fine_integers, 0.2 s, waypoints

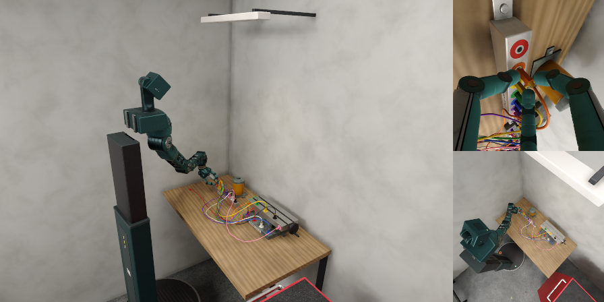R 598 184 925, 55 -43 -72, 57 -44 70, 21, tips 0 -22 153, 15 9 153, -15 9 152. Base. Camera -559 -1320 1940, 59 71 -37, 77 -64 2
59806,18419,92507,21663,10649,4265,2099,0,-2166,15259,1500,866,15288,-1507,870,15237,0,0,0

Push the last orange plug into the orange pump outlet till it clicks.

59740,18489,92577,21761,10661,4287,1667,0,-2135,15269,-1190,-732,13260,1230,-705,13107,-1,1,0
